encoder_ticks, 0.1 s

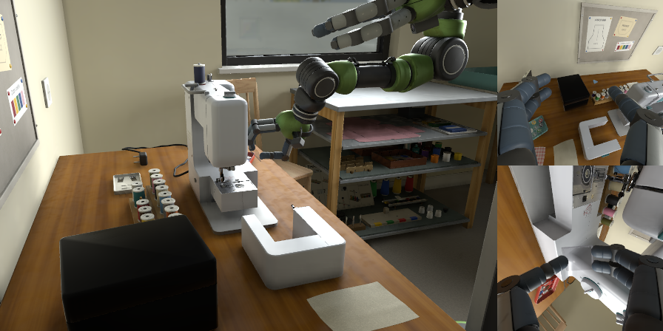R joints -13 -5 96 -22 -85 13, 547 -216 127, 77 -24 -60, 64 26 72, 30, tips 0 -25 129, 12 23 131, -12 23 131. L joints 16 -15 137 64 -78 51, 520 190 420, 93 -13 -34, -14 -99 0, 86, tips 0 52 146, 12 -51 146, -12 -51 146. Torso joints 728. Base. Camera 721 726 433, -16 -93 -34, -99 17 0
1903,1992,3140,1794,1075,2194,30,0,-25,129,12,23,131,-12,23,131,2229,1877,3606,2773,1156,2628,86,0,52,146,12,-51,146,-12,-51,146,728,0,0,2048

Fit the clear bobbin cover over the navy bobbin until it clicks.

1866,2009,3130,1714,1038,1924,15,0,-22,128,12,20,129,-12,20,129,2229,1877,3606,2773,1156,2628,86,0,52,145,12,-51,146,-12,-51,146,728,0,0,2048
